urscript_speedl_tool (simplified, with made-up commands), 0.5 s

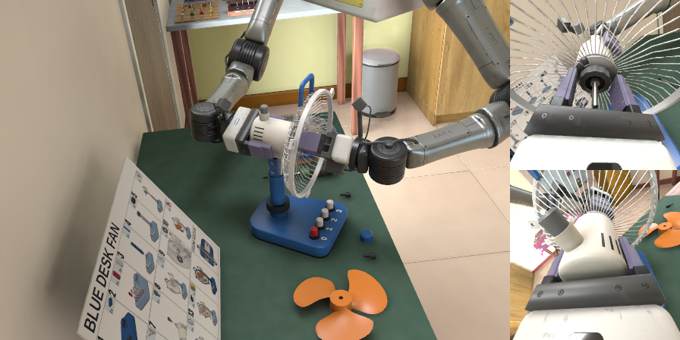R -7 574 985, 90 6 -44, -43 34 -84, 69. L 60 571 947, -90 -6 43, 29 65 70, 55. Base. Camera 812, -5 55 83, 100 9 0

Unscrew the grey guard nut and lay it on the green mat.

right: speedl(in_tool([0.000, 0.000, 0.000, 0.00, 0.00, 0.00]), a=5)
right: rq_move(94)
left: speedl(in_tool([0.000, 0.000, 0.000, 0.00, 0.00, 0.93]), a=5)
left: rq_move(237)
set_base([0.000, 0.000, 0.000])
